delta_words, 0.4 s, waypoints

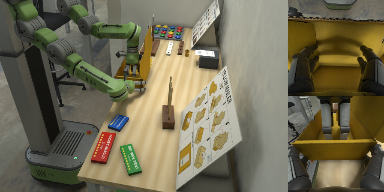R -63 704 1103, 16 42 89, 99 0 -17, 126, tips 19 -84 137, 18 83 140, -18 78 143, -18 -84 140. L -49 701 1178, 1 100 -1, 17 1 99, 111, tips 18 71 147, 18 -56 150, -18 -57 150, -18 71 147. Base. Camera 1583, 1 58 82, 100 -2 0

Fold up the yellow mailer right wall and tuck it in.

R left 1 down 5 away 5 tipleft 1t500515506i500469511m500455507r500550510 L right 1 down 4 near 2 tipright 1 open 15t500500500i500470490m500471490r500499501 B500500500
